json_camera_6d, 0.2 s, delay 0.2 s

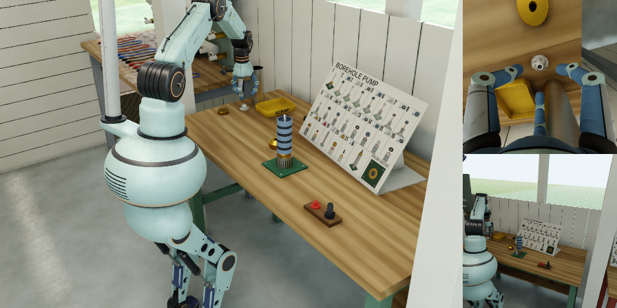R 56 -272 2136, 5 87 49, 26 -49 83, 62, tips 0 -39 146, 34 19 147, -34 20 146. Base. Camera 880, -6 -87 -49
{"arm": {"position": [0.056, -0.272, 2.136], "rotation": [-0.964, -0.083, 0.252, 0.260, -0.487, 0.834], "gripper": 0.062, "thumb": [0.000, -0.039, 0.146], "index": [0.034, 0.019, 0.147], "middle": [-0.034, 0.020, 0.146]}, "base": [0.000, 0.000, 0.000]}

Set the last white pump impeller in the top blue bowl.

{"arm": {"position": [0.057, -0.266, 2.140], "rotation": [-0.966, -0.079, 0.247, 0.253, -0.488, 0.835], "gripper": 0.048, "thumb": [0.000, -0.028, 0.146], "index": [0.024, 0.013, 0.147], "middle": [-0.024, 0.014, 0.146]}, "base": [0.000, 0.000, 0.000]}
